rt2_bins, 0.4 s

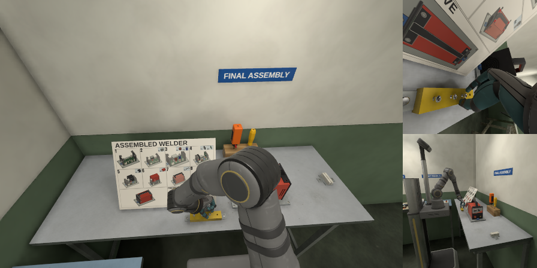R 336 100 34, -25 -24 -94, 70 -71 -1, 10, tips 13 23 105, 13 55 106, 5 37 62. Base. Camera 25 154 715, 77 -5 -64, -7 -100 0

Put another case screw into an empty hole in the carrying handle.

0 128 128 128 128 128 128 250 128 132 127 128 123 128 128 128 128 128 128 128
